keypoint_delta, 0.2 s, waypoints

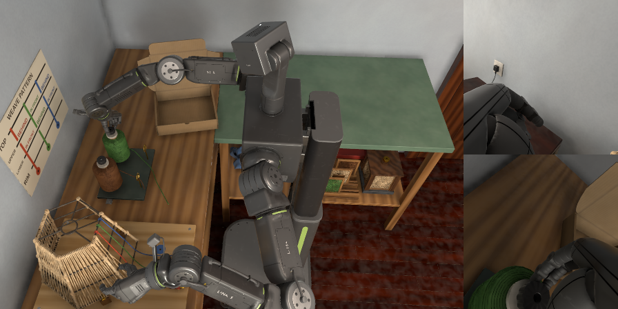R -468 1169 1020, -4 98 -21, 19 21 96, 26, tips 12 18 105, 20 57 106, 5 57 105, -8 36 47, -18 35 43. L -284 932 352, -67 58 46, 59 4 81, 30, tips 12 -10 104, 12 -69 105, 6 -36 62, -9 -34 55, -18 -33 50. Base. Camera 1358, 0 79 61, 100 0 0

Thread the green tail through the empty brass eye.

R501499500501504514497498486t502516496i499491498m500494498r500499501l500500500 L501500501499500499500500499t500500500i500500500m500500499l500500500 B500500500
